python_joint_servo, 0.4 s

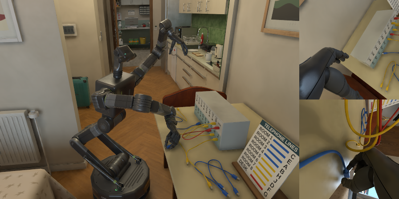R joints 111 12 -124 96 66 -107 85, 507 -191 804, -25 -71 -66, 94 -33 0, 11, tips 15 28 125, 15 65 126, 7 44 74, -10 40 66, -22 39 59. L joints 156 52 -84 88 101 -112 38, 399 299 1266, 0 0 -100, -100 0 0, 96, tips 15 12 123, 21 -106 124, 4 -106 125, -13 -107 122, -28 -104 102. Torso joints 180. Base. Camera 821 -1155 1557, -38 83 -40, 91 40 -2
right.servo_j([1.933, 0.213, -2.164, 1.673, 1.148, -1.863, 1.481])
right.gripper.move(0.011)
right.move_thumb(0.015, 0.028, 0.125)
right.move_index(0.015, 0.065, 0.126)
right.move_middle(0.007, 0.044, 0.074)
right.move_ring(-0.010, 0.040, 0.066)
right.move_little(-0.022, 0.039, 0.059)
left.servo_j([2.716, 0.914, -1.460, 1.532, 1.771, -1.948, 0.668])
left.gripper.move(0.096)
left.move_thumb(0.015, 0.012, 0.123)
left.move_index(0.021, -0.106, 0.124)
left.move_middle(0.004, -0.106, 0.125)
left.move_ring(-0.013, -0.107, 0.122)
left.move_little(-0.028, -0.104, 0.102)
torso.move(0.180)
base.move(0.000, 0.000, 0.000)

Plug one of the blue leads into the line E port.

right.servo_j([1.933, 0.214, -2.163, 1.674, 1.148, -1.863, 1.481])
right.gripper.move(0.000)
right.move_thumb(0.015, 0.038, 0.125)
right.move_index(0.016, 0.055, 0.126)
right.move_middle(0.006, 0.044, 0.073)
right.move_ring(-0.010, 0.040, 0.065)
right.move_little(-0.021, 0.039, 0.059)
